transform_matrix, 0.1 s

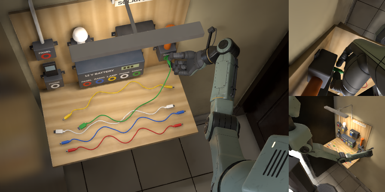R 641 -348 1042, 66 74 -10, -6 -8 -99, 7, tips 20 37 128, 24 74 131, 8 53 80, -14 51 70. Base. Camera 134 317 2405, 29 -32 -90, -64 -76 7
matrix: 0.745 -0.062 0.665 0.641 -0.667 -0.082 0.740 -0.348 0.008 -0.995 -0.103 1.042; gripper: 0.007; thumb: 0.020 0.037 0.128; index: 0.024 0.074 0.131; middle: 0.008 0.053 0.080; ring: -0.014 0.051 0.070
base: 0.000 0.000 0.000

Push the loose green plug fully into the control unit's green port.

matrix: 0.745 -0.063 0.665 0.641 -0.667 -0.082 0.740 -0.348 0.008 -0.995 -0.103 1.041; gripper: 0.005; thumb: 0.021 0.039 0.128; index: 0.024 0.074 0.130; middle: 0.008 0.052 0.088; ring: -0.014 0.050 0.077
